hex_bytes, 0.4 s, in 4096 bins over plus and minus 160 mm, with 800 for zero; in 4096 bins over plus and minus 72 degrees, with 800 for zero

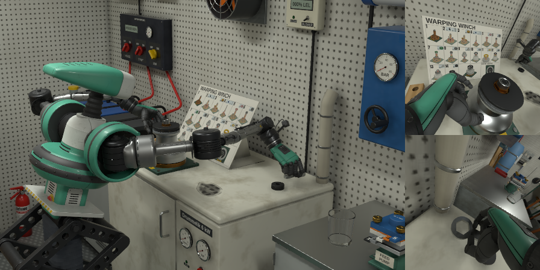R 342 752 1952, 18 98 12, 64 -2 -76, 9, tips 18 30 106, 19 63 108, 6 45 63, -10 43 56, -22 42 51. L -187 649 2241, 40 70 -60, -82 -2 -57, 44, tips 15 -6 124, 15 -87 125, 7 -43 74, -10 -40 66, -21 -39 60. Base. Camera 1595, 0 29 96, 100 0 0

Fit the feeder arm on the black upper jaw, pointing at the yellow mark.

48855A71A8527F1607FFF80F8667C18137A67BF80080080080080080080080080080080080080080080089B800800800800800800800800800800800800800800800800800800
